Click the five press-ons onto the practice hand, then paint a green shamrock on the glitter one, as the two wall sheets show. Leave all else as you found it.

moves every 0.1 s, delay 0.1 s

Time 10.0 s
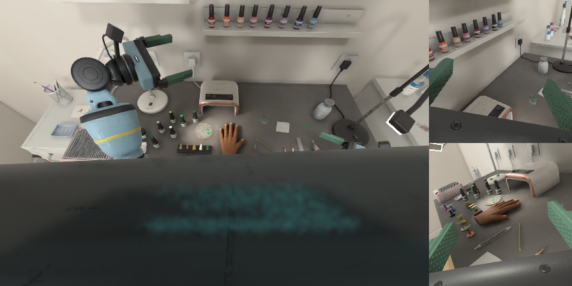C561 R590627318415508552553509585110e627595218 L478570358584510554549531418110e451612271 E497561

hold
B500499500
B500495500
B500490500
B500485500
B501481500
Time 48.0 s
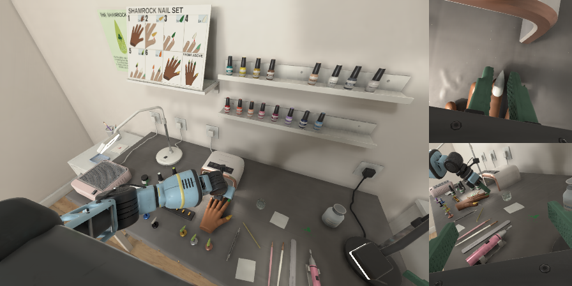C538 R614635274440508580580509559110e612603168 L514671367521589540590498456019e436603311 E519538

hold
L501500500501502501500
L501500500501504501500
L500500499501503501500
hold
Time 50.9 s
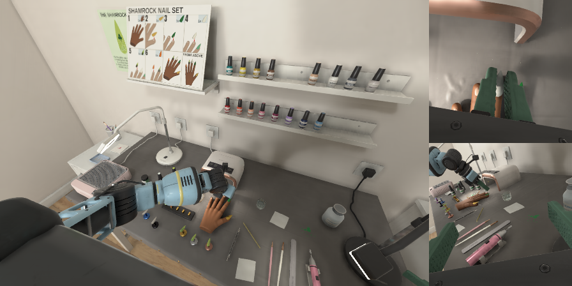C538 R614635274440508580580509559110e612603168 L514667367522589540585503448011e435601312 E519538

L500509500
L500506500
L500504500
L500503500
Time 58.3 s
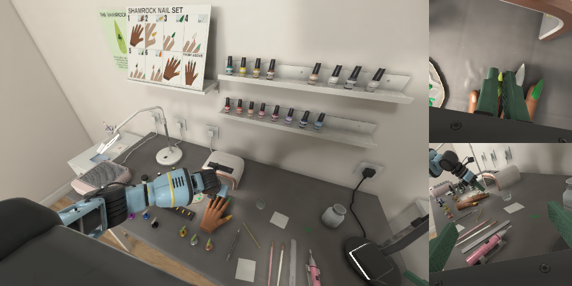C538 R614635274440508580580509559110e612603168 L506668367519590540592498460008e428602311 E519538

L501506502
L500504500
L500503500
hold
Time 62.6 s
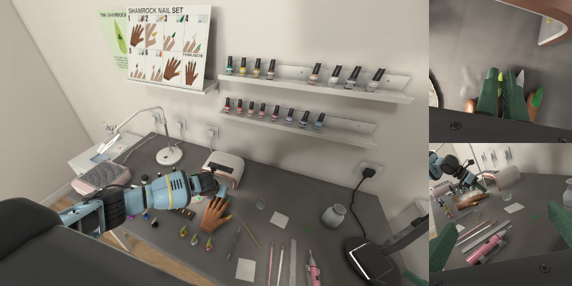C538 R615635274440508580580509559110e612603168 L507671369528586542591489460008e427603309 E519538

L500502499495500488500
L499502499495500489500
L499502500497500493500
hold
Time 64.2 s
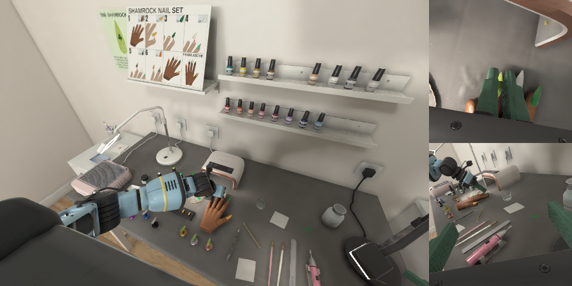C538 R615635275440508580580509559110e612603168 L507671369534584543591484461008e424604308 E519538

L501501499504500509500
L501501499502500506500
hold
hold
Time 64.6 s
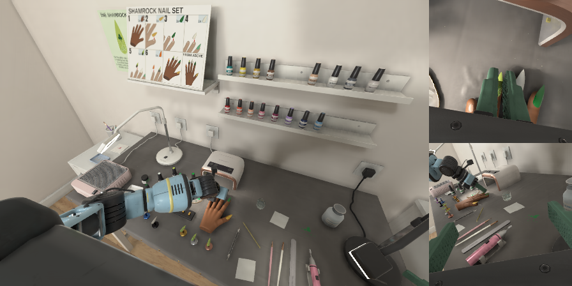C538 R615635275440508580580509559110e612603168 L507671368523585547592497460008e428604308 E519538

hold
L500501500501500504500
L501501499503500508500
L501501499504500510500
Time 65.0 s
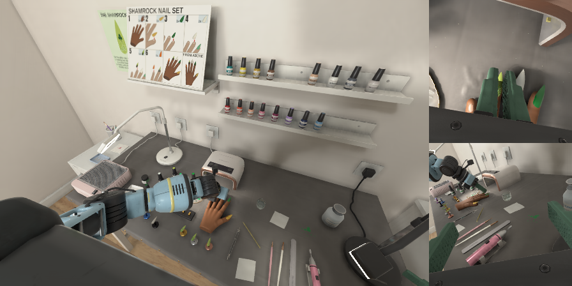C538 R615635275440508580580509559110e612603168 L507671368521585548592499460008e429604309 E519538

L501501500504500509500
hold
L500501500501500502500
hold
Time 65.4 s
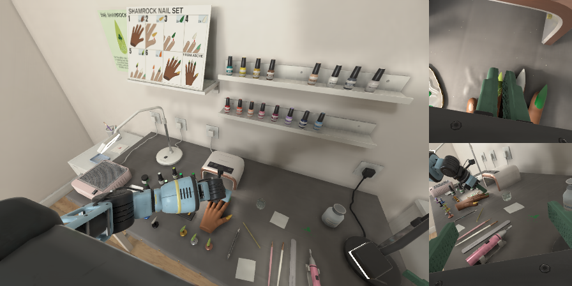C538 R615635275440508580580509559110e612603168 L507671368511584552591512461008e433604309 E519538

hold
L500501500500500500507
hold
hold
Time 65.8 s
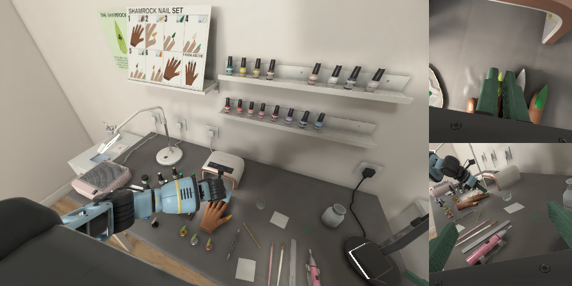C538 R615635275440508580580509559110e612603168 L507671368511584553591513461010e433604309 E519538

hold
hold
hold
L500498500500500500503
L497491499499500500500
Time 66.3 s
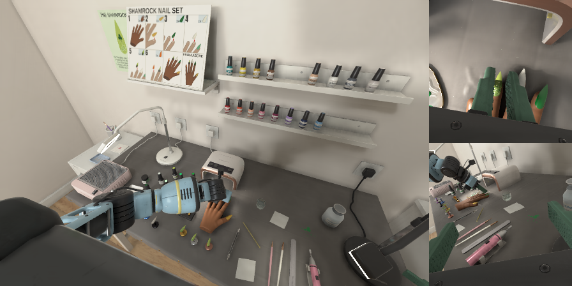C538 R615635275440508580580509559110e612603168 L507671368511584553591513461015e433604309 E519538

L492483497
L480478494498500499500
L467479490497500498500
L456487487497500498500
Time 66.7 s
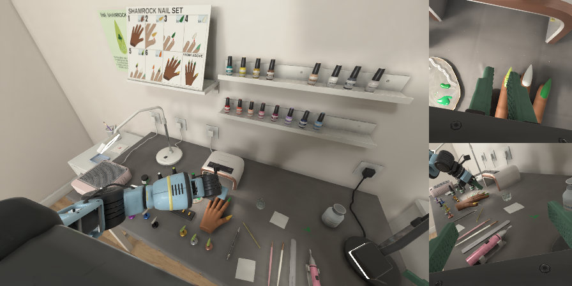C538 R615635275440508580580509559110e612603168 L501663366512585551591511461018e427602310 E519538

L451496484496501498500
L449500484496501498500
L449500485496500498500
L449501484496500498500
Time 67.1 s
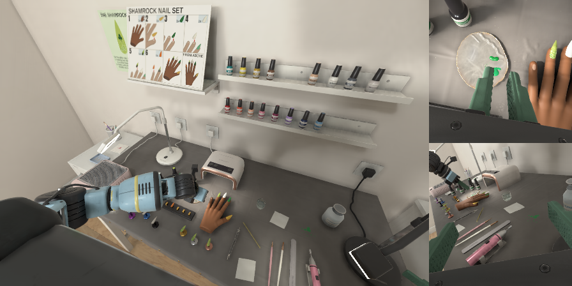C538 R615635275440508580580509559110e612603168 L478661359515588546591506459018e400595304 E519538

L450501484496500499500
L453502485496500499500
L457503487496500498500
L467504490
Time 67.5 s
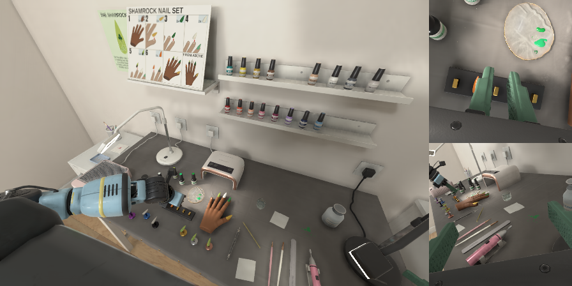C538 R615635275440508580580509559110e612603168 L460661353517589542591502459018e387588298 E519538

L479503494498500499500
L490502497
hold
hold
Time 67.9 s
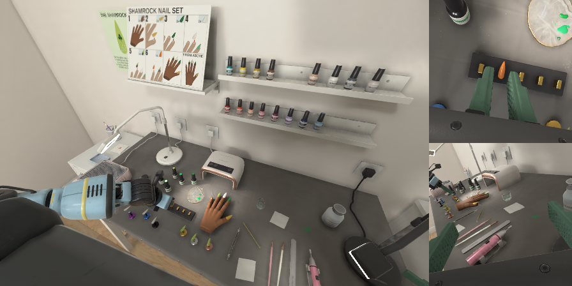C538 R615635275440508580580509559110e612603168 L451662351518590539591500459018e380583294 E519538

hold
L504506503500500500503
L506512507
L506513507500500500495
L505511506
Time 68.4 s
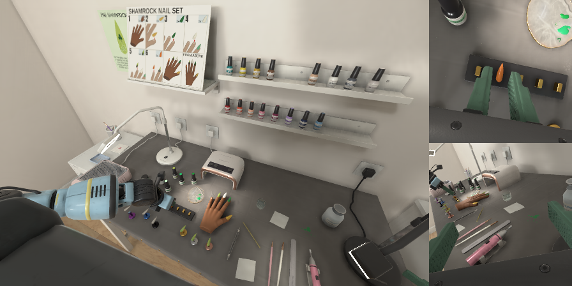C538 R615635275440508580580509559110e612603168 L453666353518590539591500459021e382586295 E519538

L503509504
L501507502
L500504501
L500502500
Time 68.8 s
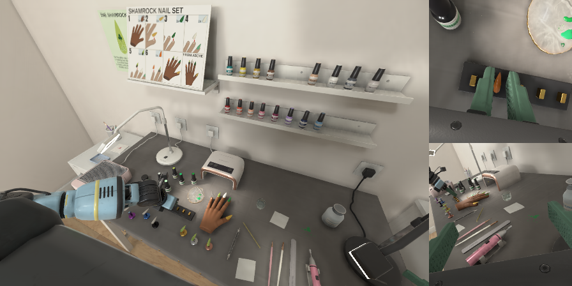C538 R615635275440508580580509559110e612603168 L454669354518590539591500459016e384588295 E519538

hold
hold
L500500500501502501500
L500500500501504502500
L500500500501504502500
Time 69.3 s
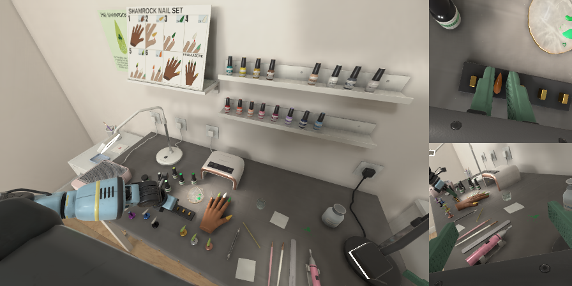C538 R615635275440508580580509559110e612603168 L454669354518590540591500458016e384588295 E519538

hold
L500500500500500500500
hold
hold
L500500500499498499500
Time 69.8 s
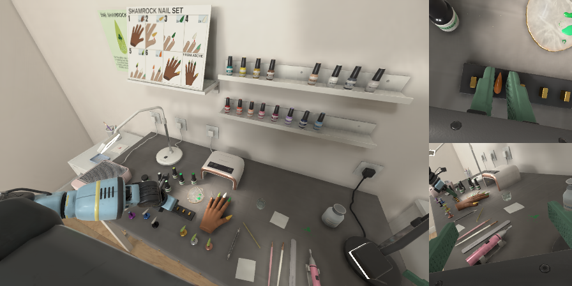C538 R615635275440508580580509559110e612603168 L454669354518590540589502455016e384588296 E519538

L499500500499496498500
hold
L500500500
L500500500500499500500
hold
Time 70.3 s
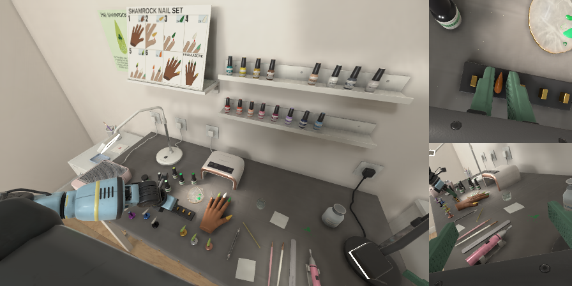C538 R615635275440508580580509559110e612603168 L454669354518590540591500459016e384588295 E519538

L501500500
hold
L500500500500499499500
L500500500499497498500
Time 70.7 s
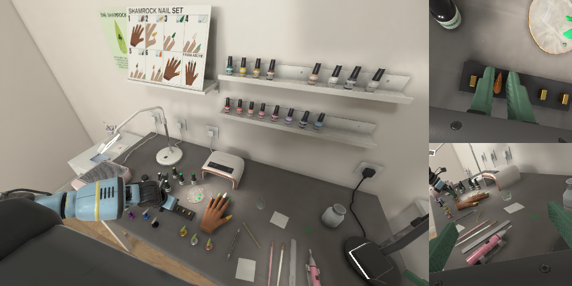C538 R615635275440508580580509559110e612603168 L454669354518590540591500459016e384588295 E519538

hold
hold
hold
L500500500501504502500
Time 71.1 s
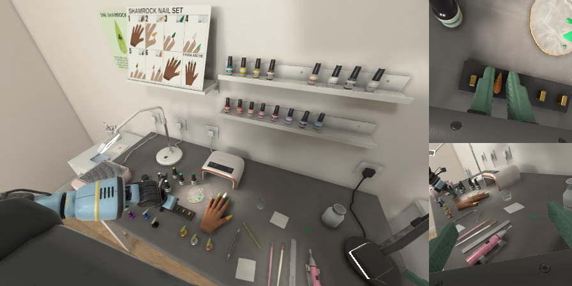C538 R615635275440508580580509559110e612603168 L454669354518590539592498462016e384588295 E519538

L500500500502508504500
L500500500501506503500
hold
hold
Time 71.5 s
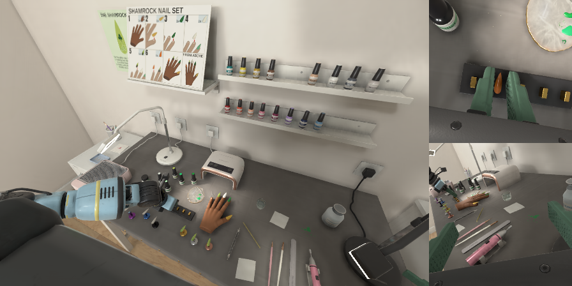C538 R615635275440508580580509559110e612603168 L454669354518590539589502455016e384588296 E519538

hold
L500500500500500500492
hold
hold
hold
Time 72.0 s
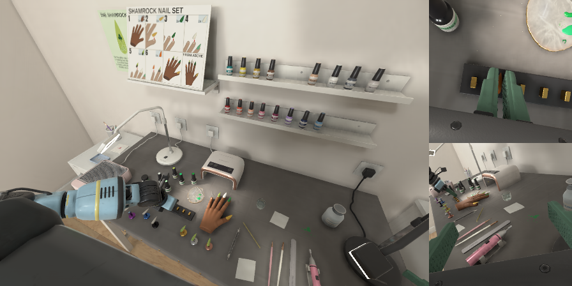C538 R615635275440508580580509559110e612603168 L454669354518590539589502455007e384588296 E519538

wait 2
L504493501500500500497
L510486501
L522484503500498500500
L534488504500496500500
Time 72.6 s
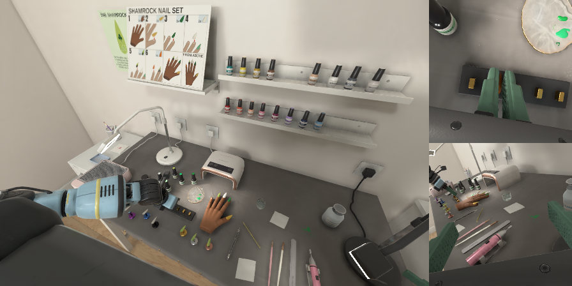C538 R615635275440508580580509559110e612603168 L456666354518590539589502455006e385587297 E519538

L543493504500495500500
L546498505500495500500
L547501505500495500500
L547501506500494500500
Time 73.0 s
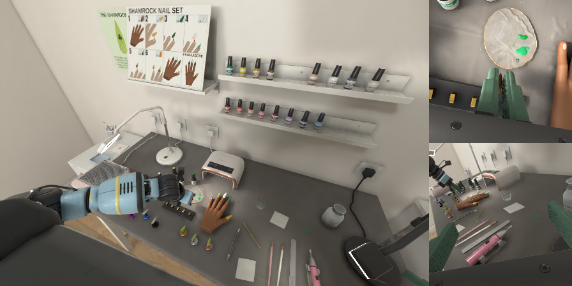C538 R615635275440508580580509559110e612603168 L473663356515590540592502461006e397594303 E519538

L544502505500495500500
L538503504500496500500
L527504502500497500500
L518503502
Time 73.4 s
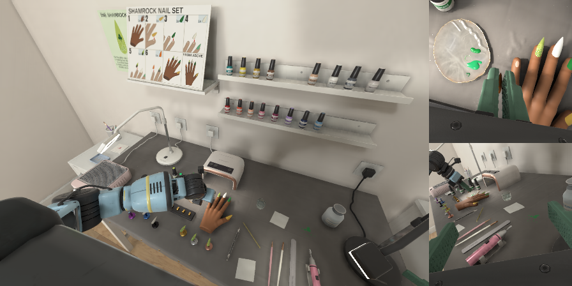C538 R615635275440508580580509559110e612603168 L492664358512590541595502468006e414600308 E519538

L509501501
hold
L500500500
hold
L500501501
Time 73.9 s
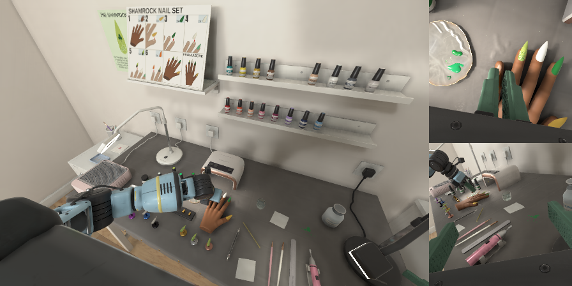C538 R615635275440508580580509559110e612603168 L497665359512590541595502469006e420602308 E519538

L502505507500500501500
L504509514
L504510514
L502509510501501501500
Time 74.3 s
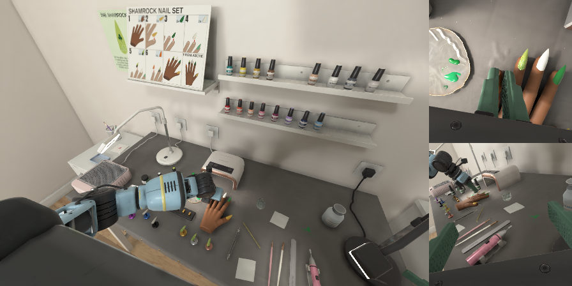C538 R615635275440508580580509559110e612603168 L498668363511590541595503469006e422602309 E519538

L501507505
L500506502
L500505500
L500503500
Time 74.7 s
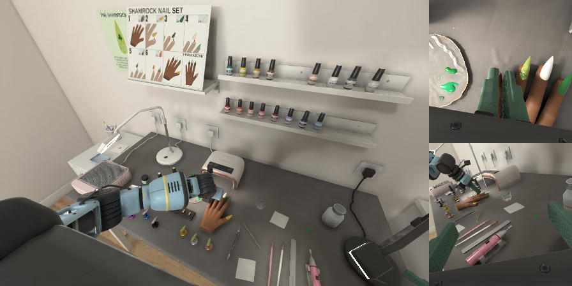C538 R615635275440508580580509559110e612603168 L498671365510590542595504468006e425602309 E519538

hold
hold
hold
L500501500501500504500
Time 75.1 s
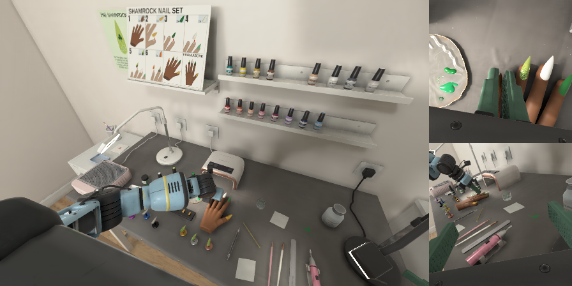C538 R615635275440508580580509559110e612603168 L498671365511590542595504468006e425603309 E519538

L500501500502499508500
L501500500503499510500
L501500500503500510500
hold
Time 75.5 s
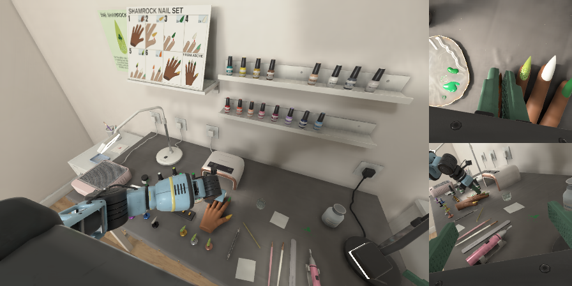C538 R615635275440508580580509559110e612603168 L498671365500589545594516469006e429603310 E519538

L499501500500500502500
hold
hold
L500500500
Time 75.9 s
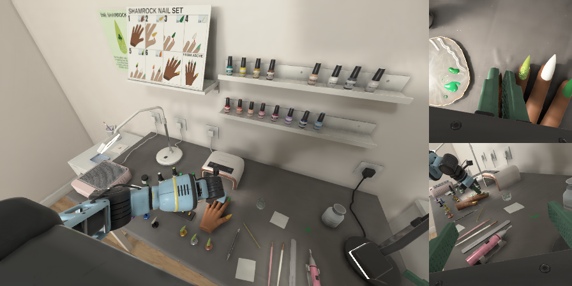C538 R615635275440508580580509559110e612603168 L498671365497589546593519469006e431603310 E519538

L500500500500500499500
L500500500499500495500
L499501501497500490500
L499501501496500487500
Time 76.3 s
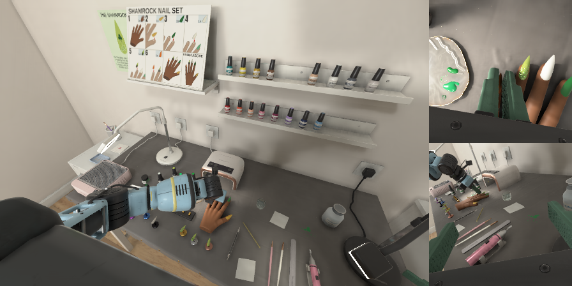C538 R615635275440508580580509559110e612603168 L498671365502589545594514469006e430603310 E519538

L499501500496500486500
L500501500496500487500
L500501500496500488500
L501500499497500492500
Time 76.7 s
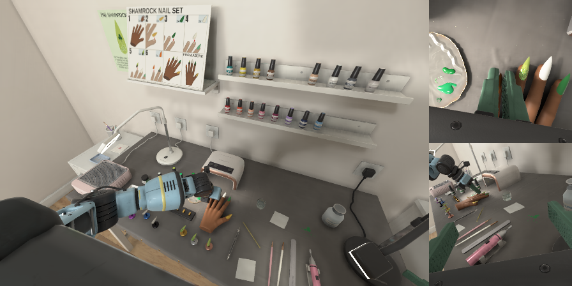C538 R615635275440508580580509559110e612603168 L498671365519590539595493469006e422603308 E519538

hold
hold
hold
L500501500502500495500
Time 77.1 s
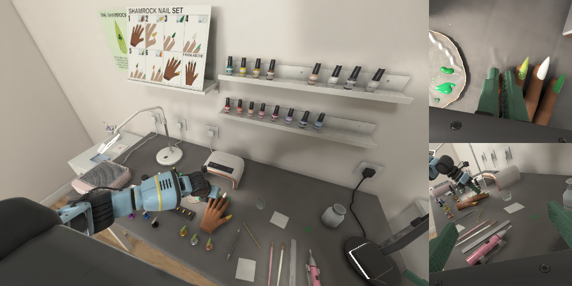C538 R615635275440508580580509559110e612603168 L498671365524590538594488469006e420603308 E519538

L500501500503500491500
L499501499501500490500
L500500500499500491500
L500501500
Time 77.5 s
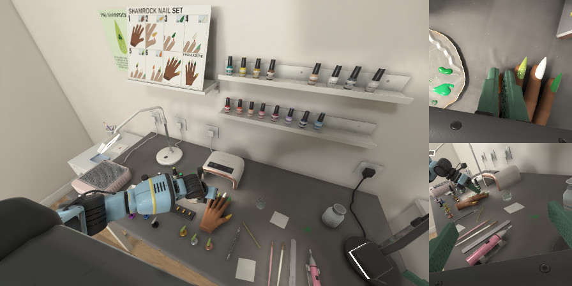C538 R615635275440508580580509559110e612603168 L498671365534585540592477469006e416604305 E519538

L500501500499500498500
hold
hold
L501501500502500506500
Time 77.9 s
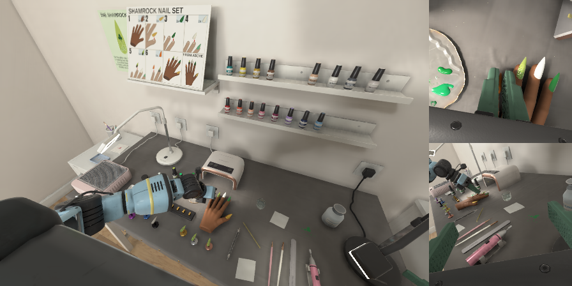C538 R615635275440508580580509559110e612603168 L498671365537584539592474469006e414603305 E519538

L501501500503500511500
L501500500504499513500
L501500500504499513500
L501501499504500513500
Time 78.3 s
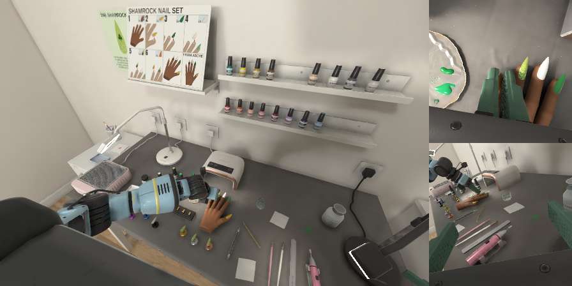C538 R615635275440508580580509559110e612603168 L498671365524587543595490469006e418604306 E519538

L501501500503500512500
L501501500503500512500
L501501500504500513500
L500501500504500513500
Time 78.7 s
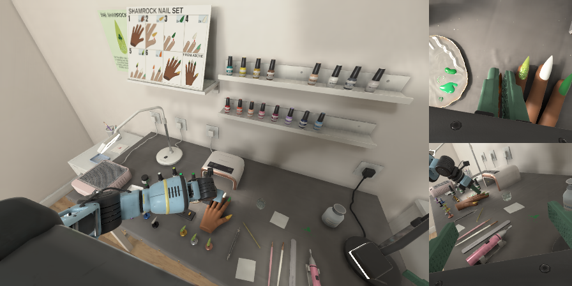C538 R615635275440508580580509559110e612603168 L498671365507588548595509469006e425604308 E519538

L500501500503500513500
L500501500503500513500
L500500500504500511500
L500500500503500507500
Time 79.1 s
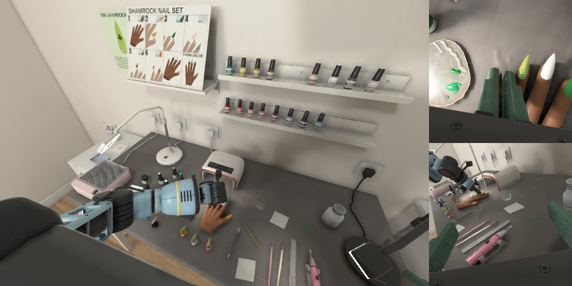C538 R615635275440508580580509559110e612603168 L498671365491585552591529469006e433604310 E519538

hold
hold
L499501500500500496500
L499501500500501492500
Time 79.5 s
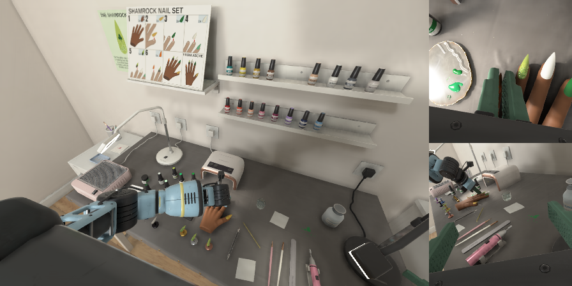C538 R615635275440508580580509559110e612603168 L499671364488583554590532470006e436604310 E519538

L499501500499501490500
L500501500498500491500
L500501500499500495500
L500500500500500498500
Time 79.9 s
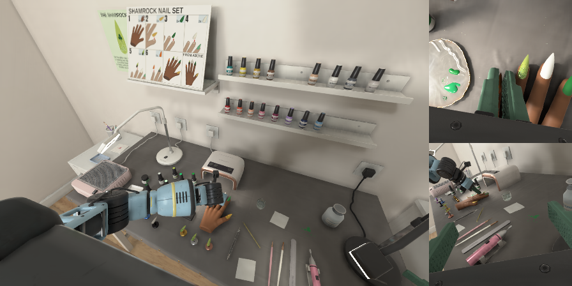C538 R615635275440508580580509559110e612603168 L498671365499585553593520469006e430604309 E519538

hold
hold
L500501500498500496500
L500501500497500492500
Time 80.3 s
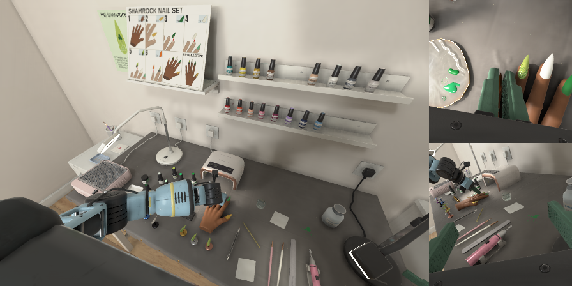C538 R615635275440508580580509559110e612603168 L498671365500585553593519469006e429604309 E519538

L500500500497500490500
L500500500497500490500
hold
hold
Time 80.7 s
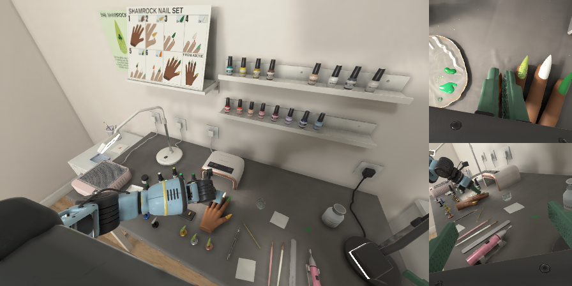C538 R615635275440508580580509559110e612603168 L498671365512586549595504469006e424604308 E519538

hold
hold
L500501500499500495500
L500501500498500491500
L499501500497500490500
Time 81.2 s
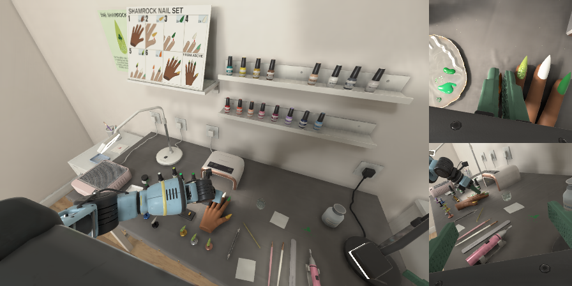C538 R615635275440508580580509559110e612603168 L498671365515586549595502469006e422604307 E519538

L499501500497500491500
L499501500498500494500
L500501500
hold
